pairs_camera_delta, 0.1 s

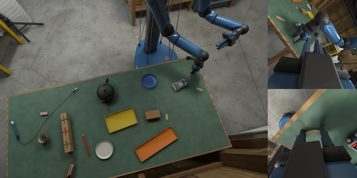R 497 -161 1405, 0 33 94, -28 91 -32, 47. L 636 -318 1252, -82 58 -1, -52 -74 -41, 16. Base. Camera 1286, 0 -33 -94

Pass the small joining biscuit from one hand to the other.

R: position x=+0 y=+0 z=+1 rotation rx=+0.0 ry=-0.1 rz=+0.0 grip=-7 | L: position x=+0 y=+0 z=+0 | base forward=+0 left=+0 turn_left=+0.0
